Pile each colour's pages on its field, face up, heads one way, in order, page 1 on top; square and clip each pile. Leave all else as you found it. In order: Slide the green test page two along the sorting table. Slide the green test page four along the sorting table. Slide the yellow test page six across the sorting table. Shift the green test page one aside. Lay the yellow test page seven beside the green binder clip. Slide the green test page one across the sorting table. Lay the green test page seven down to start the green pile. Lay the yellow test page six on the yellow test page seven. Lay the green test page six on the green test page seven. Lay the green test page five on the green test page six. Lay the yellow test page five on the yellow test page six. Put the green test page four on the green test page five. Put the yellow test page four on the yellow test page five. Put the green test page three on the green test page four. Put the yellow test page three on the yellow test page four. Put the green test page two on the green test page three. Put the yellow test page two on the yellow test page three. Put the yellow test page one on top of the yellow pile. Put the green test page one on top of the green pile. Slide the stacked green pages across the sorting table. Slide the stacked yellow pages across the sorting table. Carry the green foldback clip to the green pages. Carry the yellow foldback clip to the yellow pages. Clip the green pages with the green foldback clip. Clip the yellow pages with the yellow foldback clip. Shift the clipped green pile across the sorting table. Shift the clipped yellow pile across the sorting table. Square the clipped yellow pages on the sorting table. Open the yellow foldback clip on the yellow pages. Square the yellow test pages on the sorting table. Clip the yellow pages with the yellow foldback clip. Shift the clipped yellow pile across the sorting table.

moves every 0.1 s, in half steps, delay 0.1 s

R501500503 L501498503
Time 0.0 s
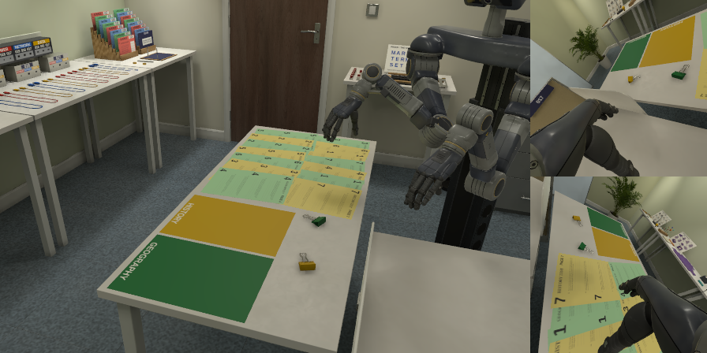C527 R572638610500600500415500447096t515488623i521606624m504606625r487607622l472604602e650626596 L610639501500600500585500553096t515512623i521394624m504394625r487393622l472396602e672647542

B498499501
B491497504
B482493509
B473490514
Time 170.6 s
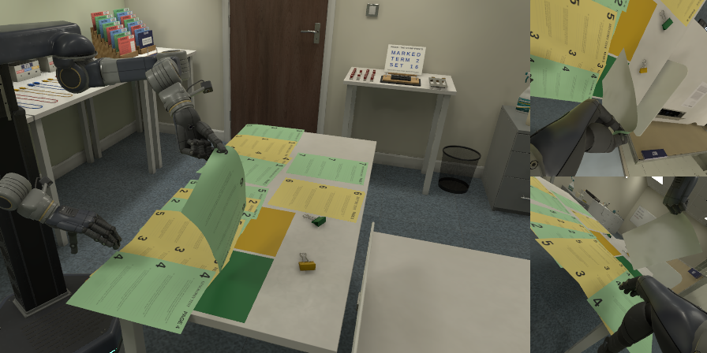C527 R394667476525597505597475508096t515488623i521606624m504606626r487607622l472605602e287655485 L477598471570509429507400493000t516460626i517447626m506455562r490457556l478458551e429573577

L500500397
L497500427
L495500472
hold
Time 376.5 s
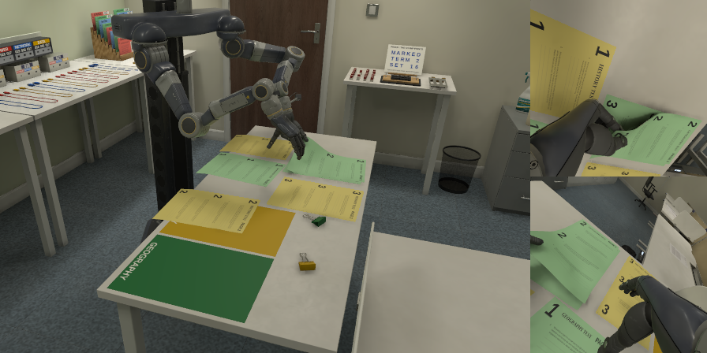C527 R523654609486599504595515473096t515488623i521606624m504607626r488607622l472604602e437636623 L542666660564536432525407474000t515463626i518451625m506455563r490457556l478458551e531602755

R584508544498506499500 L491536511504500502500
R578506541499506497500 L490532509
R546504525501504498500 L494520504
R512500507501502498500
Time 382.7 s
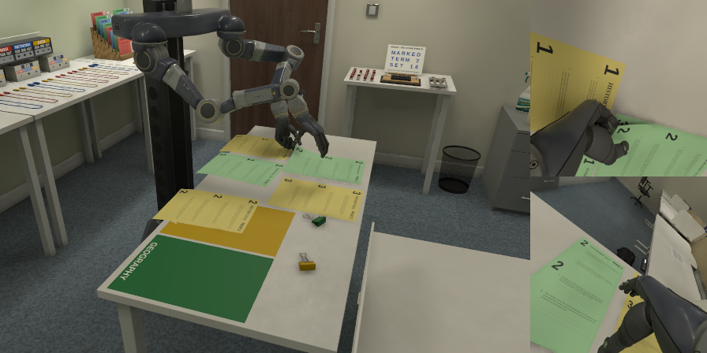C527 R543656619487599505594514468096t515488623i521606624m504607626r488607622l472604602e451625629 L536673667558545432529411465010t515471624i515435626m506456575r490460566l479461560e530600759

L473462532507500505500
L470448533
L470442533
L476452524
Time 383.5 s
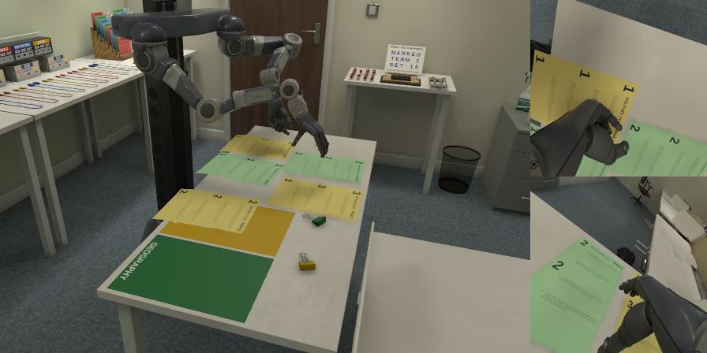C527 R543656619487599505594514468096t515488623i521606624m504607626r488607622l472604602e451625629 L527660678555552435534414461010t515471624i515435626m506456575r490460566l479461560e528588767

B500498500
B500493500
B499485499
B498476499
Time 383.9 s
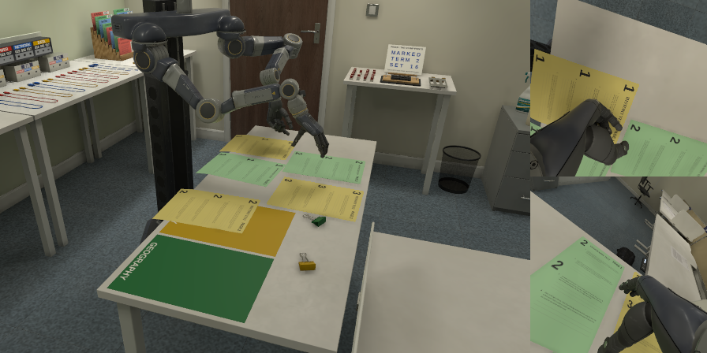C527 R543656619487599504594514468096t515488623i521606624m504607626r488607622l472604602e450625628 L527660677555551434534414461010t515471624i515435626m506456575r490460566l479461560e528588766

B498469499
B498462499
B498456498
B498450498
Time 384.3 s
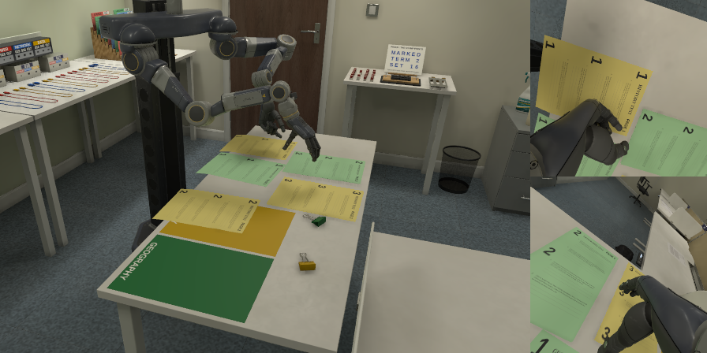C527 R533656608487599504594514468096t515488623i521606624m504607626r488607622l472604602e440625618 L517660667555551434533414461010t515471624i515435626m506456575r490460566l479461560e519588755

B497445498
B496440498
B496437498
B497434498
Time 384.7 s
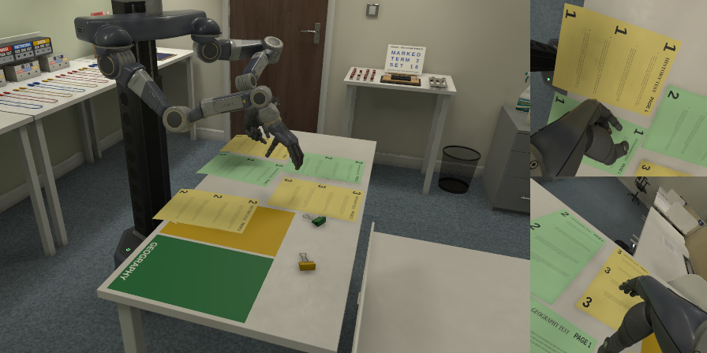C527 R516656590487599505593514467096t515488623i521606624m504607626r488607622l472604602e423625600 L500660649555552434533414461010t515471624i515435626m506456575r490460566l479461560e502588737

R497498501 B497432497
B496431497
B496431498
B496432498
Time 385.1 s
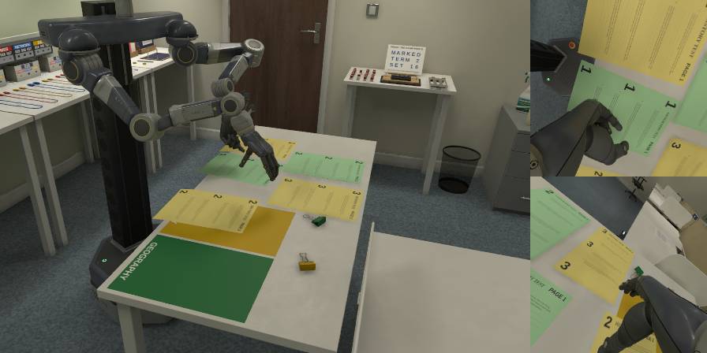C527 R494656567487599505593514466096t515488623i521606624m504607626r488607622l472604602e401625578 L479660626554552434533414460010t515471624i515435626m506456575r490460566l479461560e482588715

B496433497
B496436497
B497439498
B497443498
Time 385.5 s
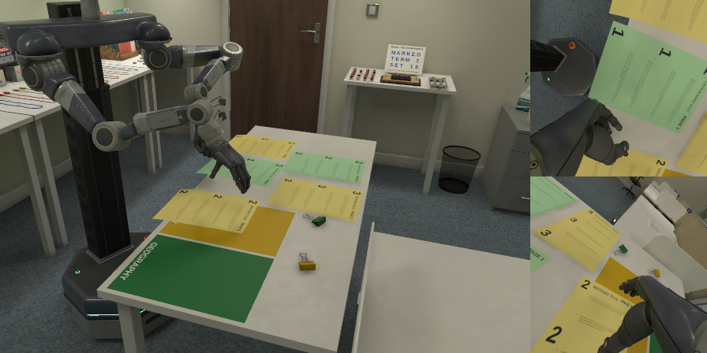C527 R472656545487599505593514466096t515488623i521606624m504607626r488607622l472604602e380625557 L457660604554552433532414460010t515471624i515435626m506456575r490460566l479461560e461588693

B497448498
B498455498
B498461499
B498467499
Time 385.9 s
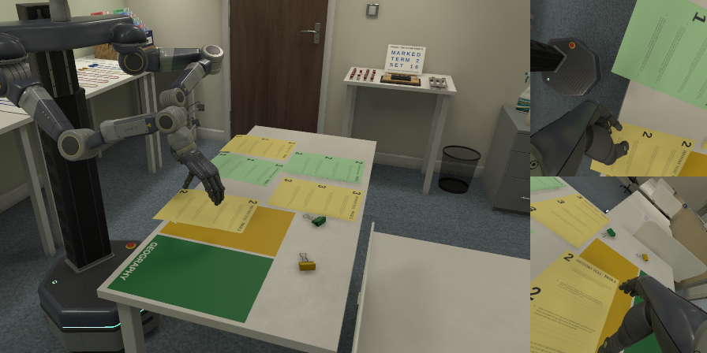C527 R455656527487599505593514465096t515488623i521606624m504607626r488607622l472604602e363625540 L440660586553552433532414460010t515471624i515435626m506456575r490460566l479461560e445588675

B499474499
B499482499
B499490500
hold
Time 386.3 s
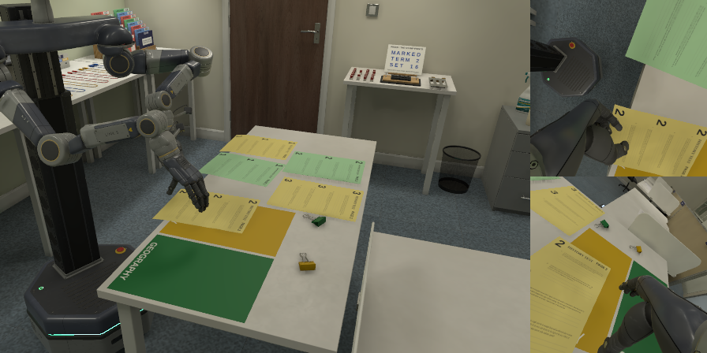C527 R446656519487599505593514465096t515488623i521606624m504607626r488607622l472604602e354625531 L432660577553552433532414460010t515471624i515435626m506456575r490460566l479461560e436588667

hold
hold
hold
hold
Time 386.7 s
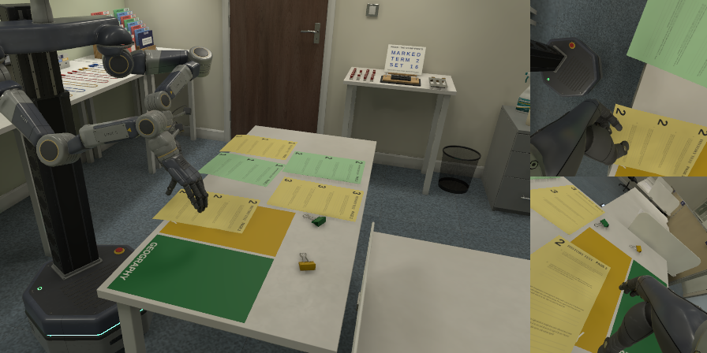C527 R446656519487599505593514465096t515488623i521606624m504607626r488607622l472604602e354625531 L432660578553551433532414460010t515471624i515435626m506456575r490460566l479461560e436588666

R496506505498484499500 L462522501496490494500t500502500i500498499
R500514511496470498500 L435548504491480490500t500510500i500490499
R501518513496464498500 L442558503491480491500
R499516513497464501500 L462560501493484495500
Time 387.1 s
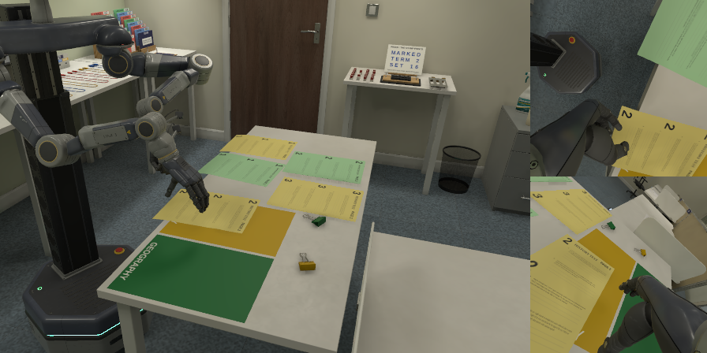C527 R446657520487599502596513475096t515488623i521606624m504607626r488607622l472604602e353625531 L425665578560547435532412465014t515474624i515433625m506456575r490460566l479461560e436598663

R499516513497464501500 L485566500497492497500
R501516513496464498500 L501566498
R501518513496464498500 L505540498
R499516513498466499500
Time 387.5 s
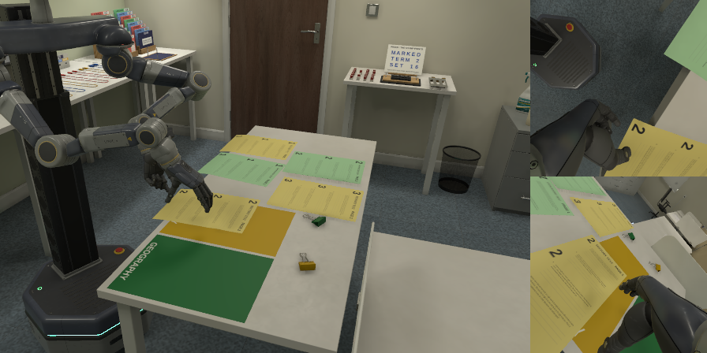C527 R446662522487599495599513503096t515488623i521606624m504607626r488607622l472604602e353625531 L421679578566544438531410470025t515481624i515425625m506456575r490460566l479461560e433611659

R498514514498466499500
R499514513496466498500 L497498501
R499508508498478499500
hold
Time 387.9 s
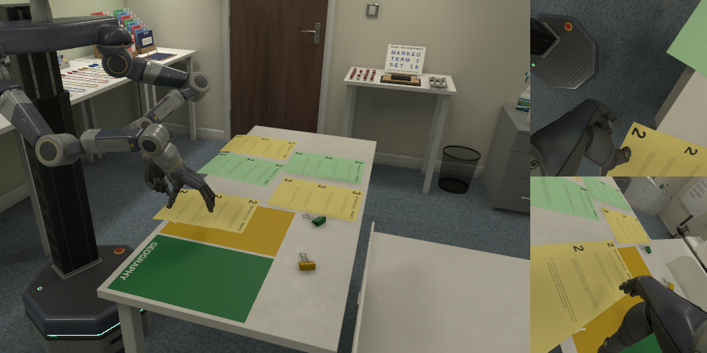C527 R447665525489599490595514529096t515488623i521606624m504607626r488607622l472604602e353625531 L422681578565544438532410470025t515481624i515425625m506456575r490460566l479461560e433611659

hold
hold
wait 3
R498534499498500499500 L516498494e500496504
R498564499 L536498488
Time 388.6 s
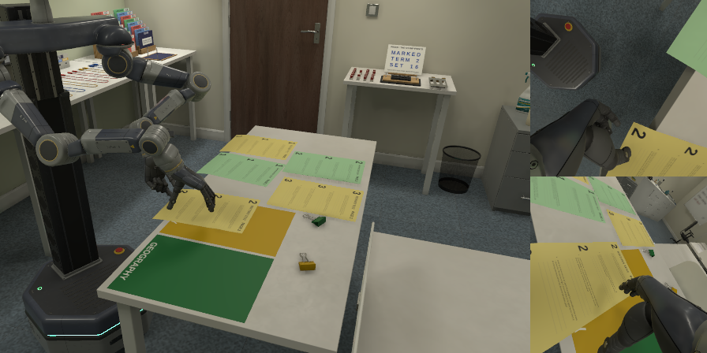C527 R447666525489599490594514532096t515488623i521606624m504607626r488607622l472604602e354624531 L422681578565544438532410470025t515481624i515425625m506456575r490460566l479461560e433611659

R496558498 L541496487
R498534499500502500500 L533490489
R497514501 L520472494
L508458497
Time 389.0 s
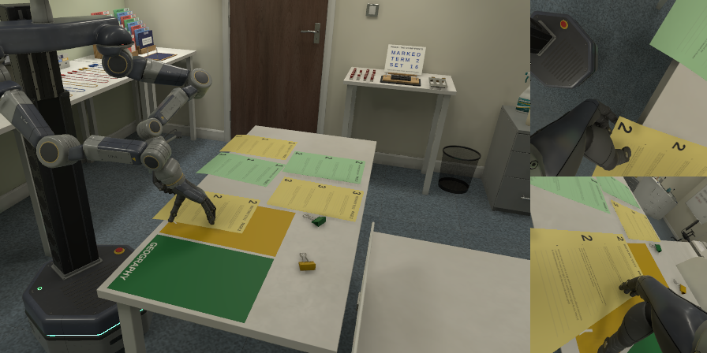C527 R447677525489599489594514531096t515488623i521606624m504606626r488607622l472604602e353626532 L430680575565544438532410470025t515481624i515425625m506456575r490460566l479461560e434607659

L512458497
L520466494
L515480496
Rm500501499
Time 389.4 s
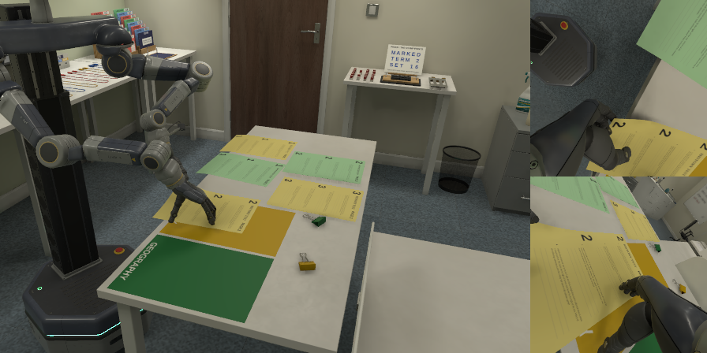C527 R447677525490599489594513531096t515488623i521606624m504606626r488607622l472604602e353626532 L434672575565544438532410470025t515481624i515425625m506456575r490460566l479461560e436600660

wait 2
Rm500501500
hold
Rm500501501
L500500500
hold
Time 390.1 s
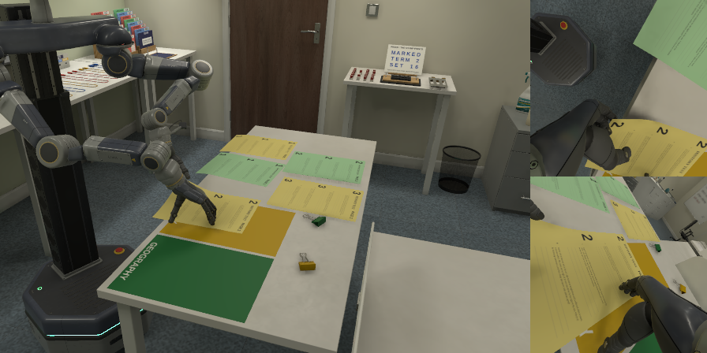C527 R447678525490599489594513531096t515488623i521606624m504606625r488607622l472604602e353627532 L434671574565544438532410470025t515481624i515425625m506456575r490460566l479461560e436600660

hold
hold
L495502502t500494500i500504500
L495506502
L495508502
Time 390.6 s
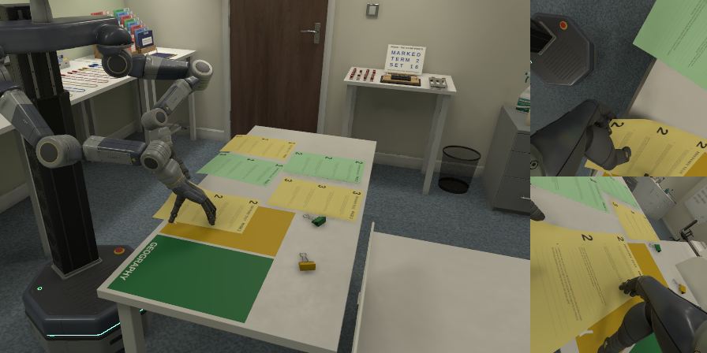C527 R447677525490599489594513531096t515488623i521606624m504606625r488607622l472604602e353627532 L434671575565544438532410470024t515480624i515426625m506456575r490460566l479461560e436600660

R496498500 L495508502t500496500i500504500
R496480500 L494508504t500496500i500504500
R496458500m500501500 L494508504
R497444501 L492506503t500496500i500504500
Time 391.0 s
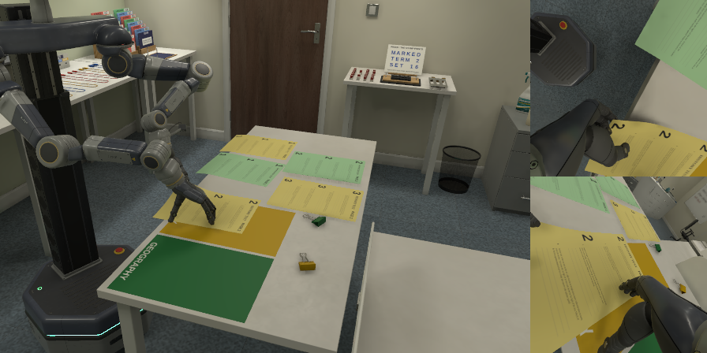C527 R447676525489599489594514531096t515488623i521606624m504607626r488607622l472604602e353626532 L434673575565544438532410470015t515474624i515431625m506456575r490460566l479461560e436601661

R497446501m500499500 L492506503t500496500i500504500
R496468500 L494506504t500496500i500504500
R496490498 L495508502t500496500i500504500
Lt500496500i500504500
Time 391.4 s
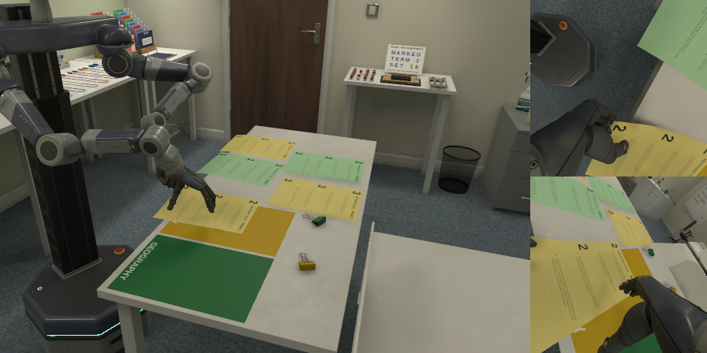C527 R447666525489599489594514531096t515488623i521606624m504607625r488607622l472604602e353625531 L433675576565544438532410470008t515469624i515435625m506456575r490460566l479461560e435602661

Lt500496500i500504500
R497498501 Lt500496500i500504500
Lt500496500i501504500
L497498501t500496500i501504500
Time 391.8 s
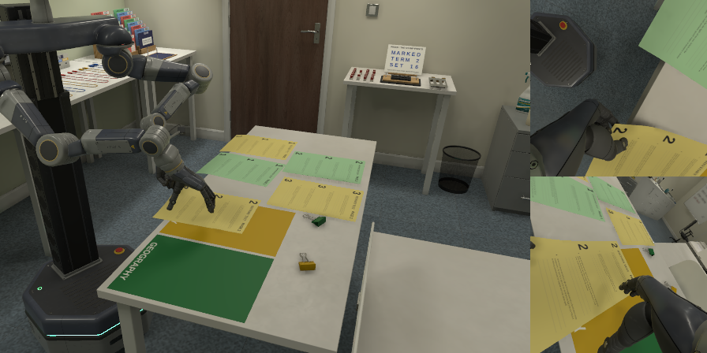C527 R447666525489599489594514531096t515488623i521606624m504606625r488607622l472604602e354624531 L433676576565544438532410470002t515464624i516440625m506456575r490460566l479461560e435603661

Lt500496500i501504500
Lt500496500i500504500
Lt500496500i500504500
Lt500495500i500505500
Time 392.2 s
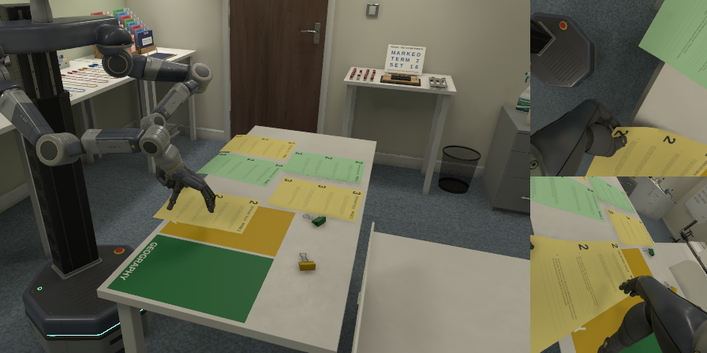C527 R447666525489599489594514531096t515488623i521606624m504606625r488607622l472604602e354624531 L433676576565544438532410470000t515460624i516444625m506456575r490460566l479461560e435603661

Lt500494500i501505500
Li501507498
Li501505499
R497498501 Lt501490497i502511497m500500498r500500499l500500499
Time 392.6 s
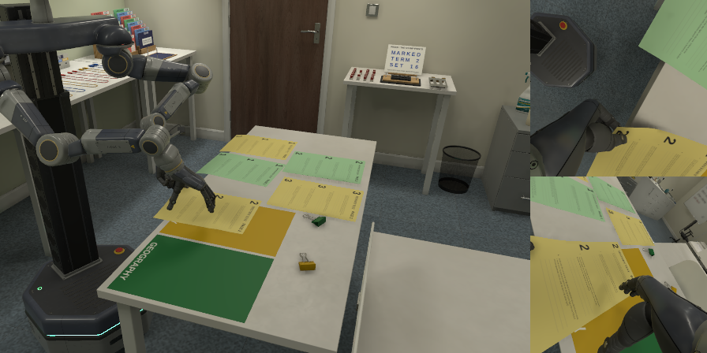C527 R447666525489599489594514531096t515488623i521606624m504606625r488607622l472604602e354624531 L433676576565544438532410470000t515459626i516445627m506456575r490460566l479461560e435603661

Lt501487495i502515495m500500497r500500497l500500497
Lm500500497
R497498501 Lm500500497r500500497l501500497
Lm500500497r500500497l501499498
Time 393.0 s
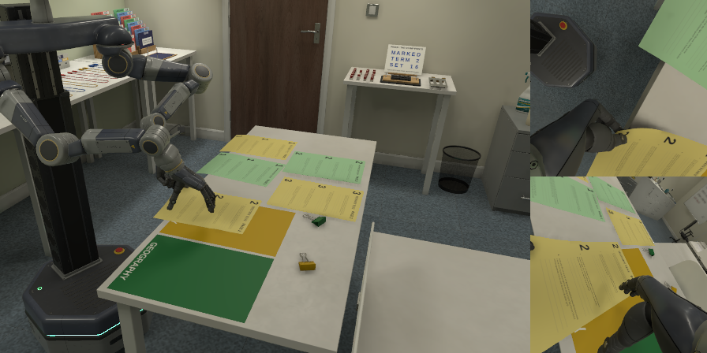C527 R447666525489599489594514531096t515488623i521606624m504606625r488607622l472604602e354624531 L433676576565544438532410470000t515459626i516447626m506456572r490460564l479461557e435603661

Lm500500497l501499498
R477492488500504500500 L497488501m500500497r500500497l500500498
R443482466502514501500 L498470505m500500497l500500498
R418476448503522499500 L504448511498500499500m500500497r500499497l500500498
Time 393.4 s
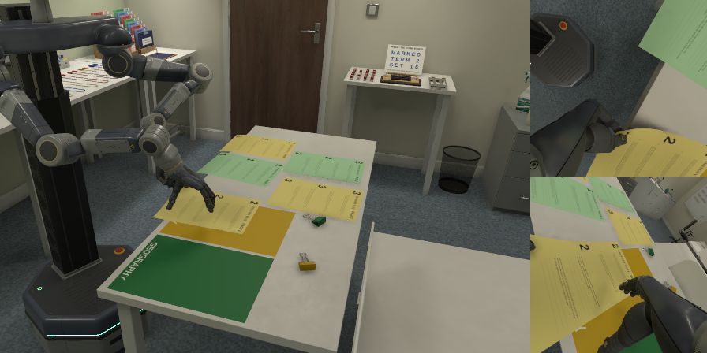C527 R446666524489599489594514530096t515488623i521606624m504606625r488607622l472604602e352626530 L433675576565544438532410470000t515460626i516448626m506456568r490460561l479460555e435602661

R411474445503524499500 L513424515495500496500m500500497r500499497l500499498e496450533
R412474448504524502500 L519410517492502492500m500500497l500499498e490442543
R412474446504522502500 L521406518492502492500r500499498
R412474446504522502500 L524406515492502492500m500499498l500499499
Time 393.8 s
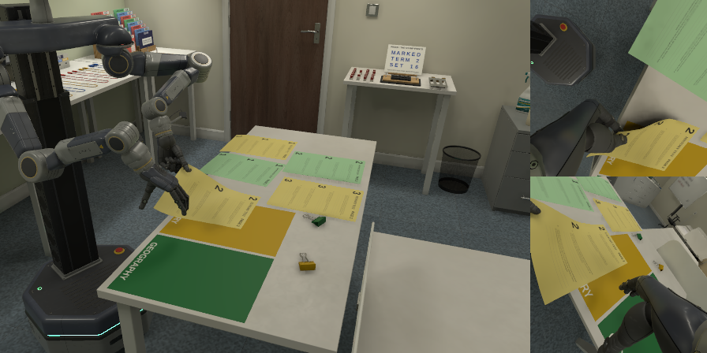C527 R427660513488599493598513513096t515488623i521606624m504606626r488607622l472604602e340636526 L435660579566540436529408472000t515460626i516448626m506456565r490459557l478459552e434592668

R412474446504524502500 L526404509492502492500r500499499l500499499
R412474446504524502500 L528404506491500490500r500498499
R413474444504524502500 L530402500490500489500
R413474444504524502500 L534402498490500489500
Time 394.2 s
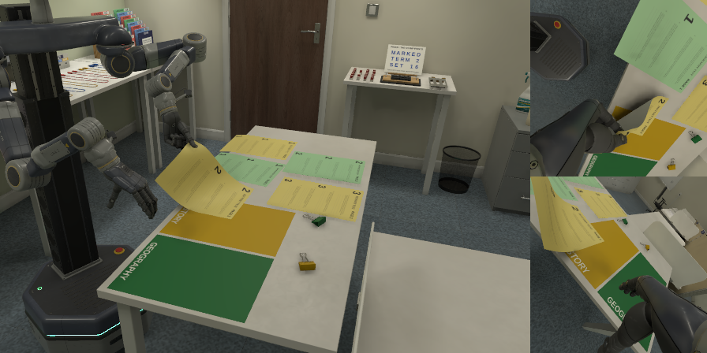C527 R409655501487599498599513496096t515488623i521606624m504606626r488607622l472604602e330642524 L442638582568532434523405478000t515460626i516447626m506455563r490458556l478458551e429575677

R412476446504524502500 L536402494491500490500e475472526
R433480459501518503500 L536400494491502491500e477498527
R467490481 L537402495489502491500e483510519
L540412489490500489500e499516506
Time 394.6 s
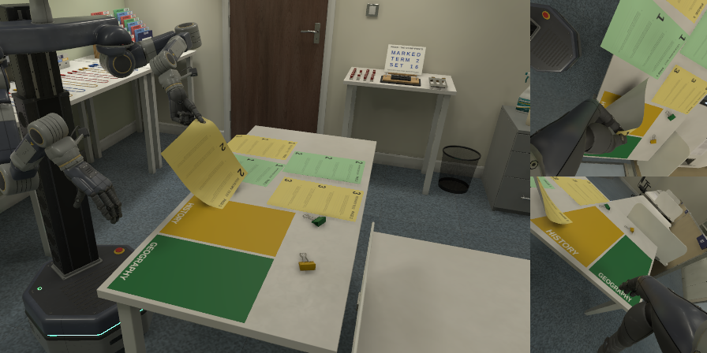C527 R391650490487599503597514479096t515488623i521606624m504606626r488607622l472604602e323644523 L450616580569523431517403484000t515459626i516447626m506455563r490457556l478458551e423567683

L542426475491500490500
L544446454494502493500
L546466435495502496500e547510438
L548482421497502497500e557530425
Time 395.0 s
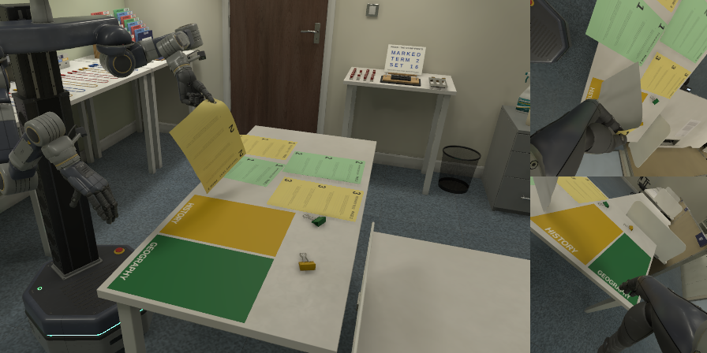C527 R390649490486599502597514479096t515488623i521606624m504606626r488607622l472604602e323644523 L459599575569515430510401490000t515459626i516447626m506455563r490457556l478458551e425568681

L550494413497504497500e552524418
L551500409497504497500e542508416
L551498409e535502411
L549498408499502497500t501486496e529504410
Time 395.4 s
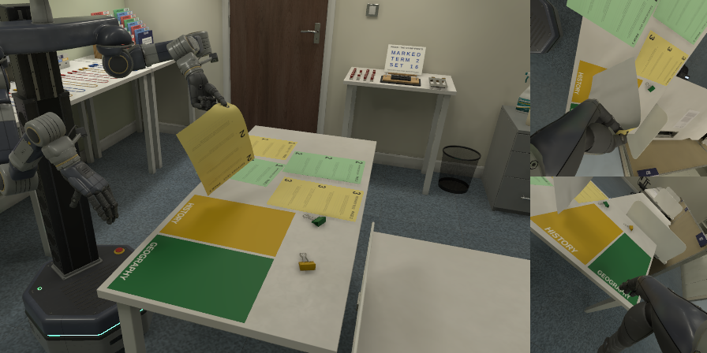C527 R391649490486599502597514479096t515488623i521606624m504606626r488607622l472604602e323644522 L471597555568512428508401492000t515459626i516447626m506455563r490457556l478458551e436572663

L549498408497504497500e522506411
L547500409496504498500
L540498409498504499500
L529498404499502497500
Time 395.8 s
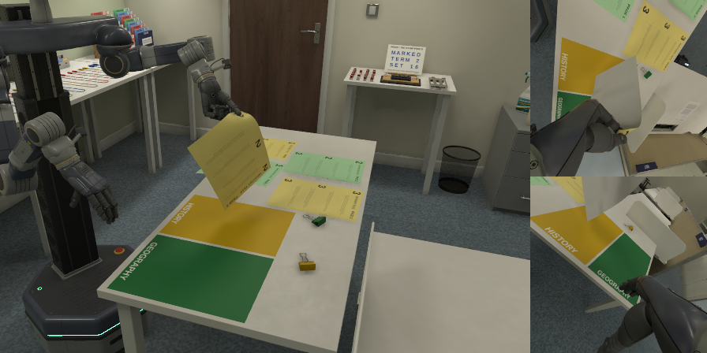C527 R390649490486599502597514479096t515488623i521606624m504606626r488607622l472604602e323644523 L483597535566510426507400493000t515459626i516447626m506455563r490457556l478458551e442573643

L517498398
L505498395
L499498394e474496390
L498498420
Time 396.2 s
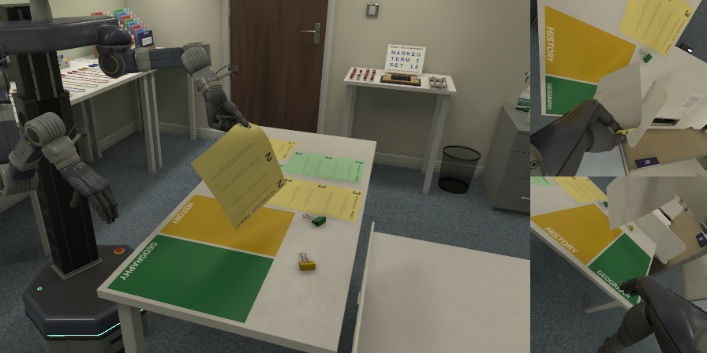C527 R390649490486599502597514479096t515488623i521606624m504606626r488607622l472604602e323644523 L488597512566509425506400493000t515459626i516447626m506455563r490457556l478458551e441575620

L498498464
R498498504
hold
hold
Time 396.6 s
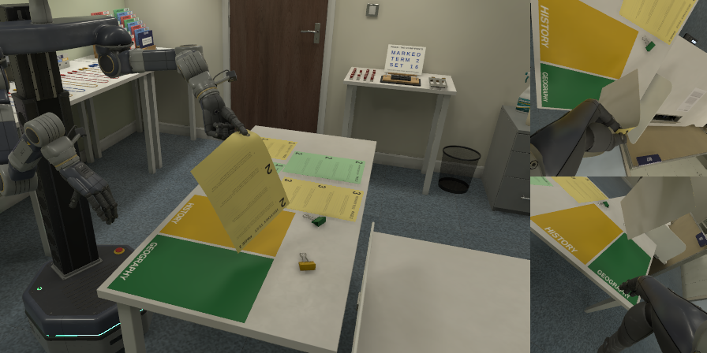C527 R390649490486599502597514479096t515488623i521606624m504606626r488607622l472604602e323644523 L488597501566509425506400493000t515459626i516447626m506455563r490457556l478458551e437574609

L497498501
hold
R500500500 L497496501
L497496501
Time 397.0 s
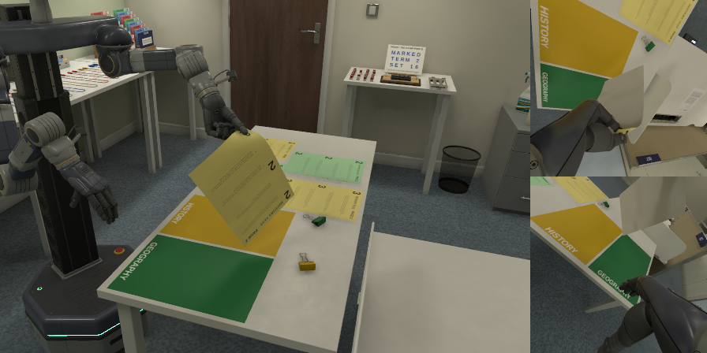C527 R390649490486599502597514479096t515488623i521606624m504606626r488607622l472604602e323644523 L488597501566509425506400493000t515459626i516447626m506455563r490457556l478458551e437574609

hold
hold
hold
B500501500
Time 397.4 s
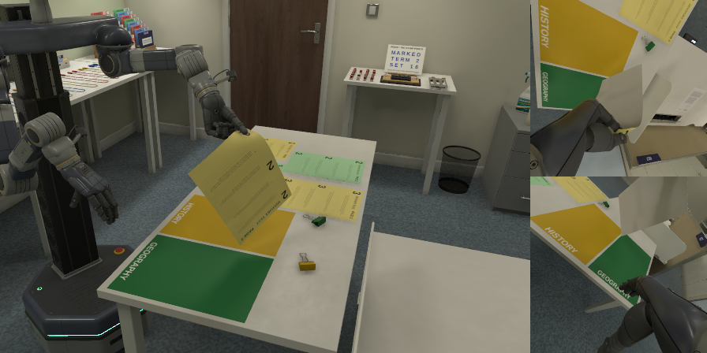C527 R391650490486599502597514479096t515488623i521606624m504606626r488607622l472604602e323644523 L488597501566509425506400493000t515459626i516447626m506455563r490457556l478458551e437574609

B503507500
B507516500
R503500503500500500500 B511526501
B515536501
